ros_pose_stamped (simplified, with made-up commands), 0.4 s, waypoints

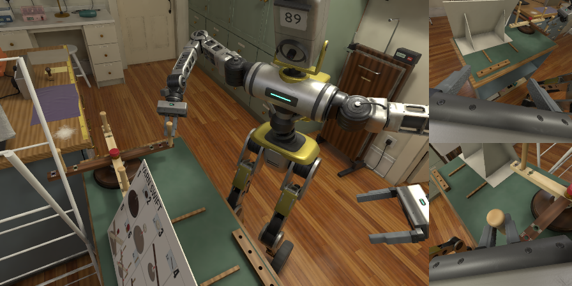R 334 -315 175, 63 42 -65, 55 -83 0, 17. L 352 365 285, 41 -77 -49, -90 -43 -7, 110. Base. Camera 873 288 783, -63 -45 -63, -62 79 5
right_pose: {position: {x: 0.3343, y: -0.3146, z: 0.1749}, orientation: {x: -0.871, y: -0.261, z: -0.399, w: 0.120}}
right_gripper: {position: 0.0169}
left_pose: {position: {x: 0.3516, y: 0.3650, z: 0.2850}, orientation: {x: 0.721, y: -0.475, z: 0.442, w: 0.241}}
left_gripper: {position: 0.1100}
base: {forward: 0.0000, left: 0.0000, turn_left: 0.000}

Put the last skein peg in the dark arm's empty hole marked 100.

right_pose: {position: {x: 0.3393, y: -0.3398, z: 0.1744}, orientation: {x: -0.872, y: -0.257, z: -0.400, w: 0.119}}
right_gripper: {position: 0.0000}
left_pose: {position: {x: 0.3517, y: 0.3650, z: 0.2851}, orientation: {x: 0.721, y: -0.475, z: 0.442, w: 0.241}}
